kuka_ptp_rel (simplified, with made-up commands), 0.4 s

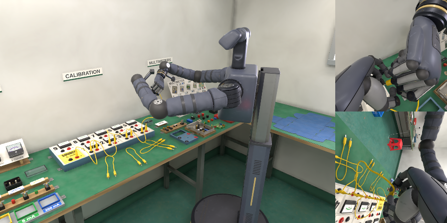R joints 73 33 -60 95 102 -66 -90, 558 -10 299, 55 39 -73, -63 77 -6, 1, tips 18 34 107, 19 56 109, 6 44 63, -10 42 56, -22 42 51. L joints 79 29 -70 82 106 -62 13, 562 -12 286, -40 -41 -82, -71 71 0, 12, tips 18 -27 106, 18 -66 107, 7 -43 67, -10 -41 58, -22 -41 53. Torso joints 720. Base. Camera -9 1333 776, 30 -88 -37, -95 -32 0

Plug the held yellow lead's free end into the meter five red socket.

R: GRIP(0.0)
L: PTP_REL {A1 0.16, A2 -0.13, A3 0.21, A4 -0.73, A5 0.30, A6 -0.43, A7 -0.51}
L: GRIP(13.1)
L: SET_middle({middle_x -0.2, middle_y -0.8, middle_z 4.4})
L: SET_ring({ring_x 0.2, ring_y 1.3, ring_z 5.3})
L: SET_little({little_x 0.3, little_y 0.8, little_z 4.4})
